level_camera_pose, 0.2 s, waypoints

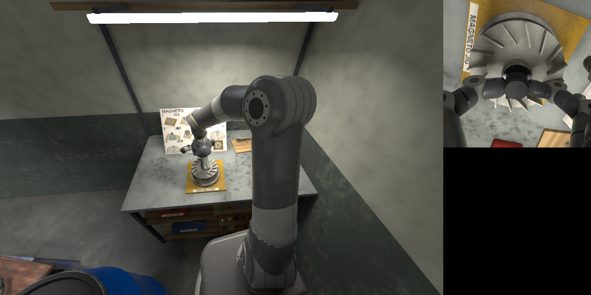R -96 631 511, 0 100 0, -35 0 94, 23, tips 0 -25 157, 30 94 176, 0 22 159, -30 94 176. Camera 752, 0 70 71, 100 0 0
R476658378500600500465500594023t500500500i500500500m500500500r500500500

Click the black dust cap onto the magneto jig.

R476661378500600500465500594008t500516493m500474486
